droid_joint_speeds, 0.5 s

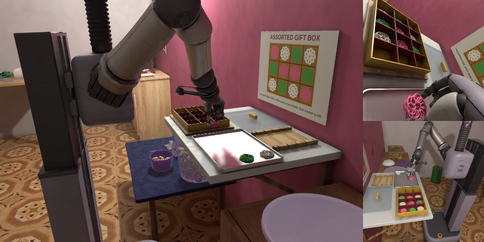R joints 145 37 30 136 -111 -21 59, 392 -37 72, 0 -1 -100, 71 71 -1, 24, tips 13 13 105, 12 64 105, 5 36 58, -8 35 51. Torso joints 700. Base. Camera 102 -879 382, 20 93 -32, 97 -22 -4

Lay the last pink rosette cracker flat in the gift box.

[-0.38, -0.45, 0.58, -0.08, -0.24, -0.35, 0.61, 0.88, 0.000, 0.000, 0.000, 0.000, 0.000, 0.000, 0.000, 0.000, 0.000, 0.000, 0.000, 0.000, -0.001, 0.000, 0.000, 0.000]
